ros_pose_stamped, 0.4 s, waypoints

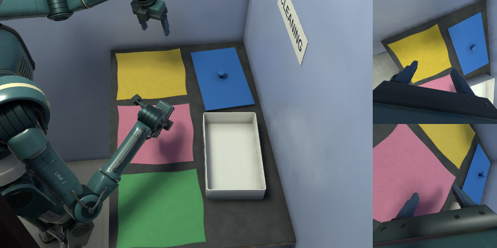R 470 -174 78, 42 42 -81, 79 28 55, 82. L 603 95 215, 17 -5 -98, 48 -87 13, 82. Base. Camera 63 -941 1206, 33 51 -80, 84 -54 0
right_pose: {position: {x: 0.4700, y: -0.1745, z: 0.0783}, orientation: {x: 0.518, y: 0.798, z: 0.302, w: 0.065}}
right_gripper: {position: 0.0825}
left_pose: {position: {x: 0.6033, y: 0.0953, z: 0.2154}, orientation: {x: 0.964, y: 0.251, z: 0.078, w: 0.045}}
left_gripper: {position: 0.0823}
base: {forward: 0.0000, left: 0.0000, turn_left: 0.000}

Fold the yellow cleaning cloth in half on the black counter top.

right_pose: {position: {x: 0.4857, y: -0.1195, z: 0.0657}, orientation: {x: 0.633, y: 0.732, z: 0.252, w: 0.009}}
right_gripper: {position: 0.0665}
left_pose: {position: {x: 0.6050, y: 0.1246, z: 0.1595}, orientation: {x: 0.938, y: 0.340, z: 0.058, w: 0.025}}
left_gripper: {position: 0.0673}
base: {forward: 0.0001, left: 0.0000, turn_left: 0.000}
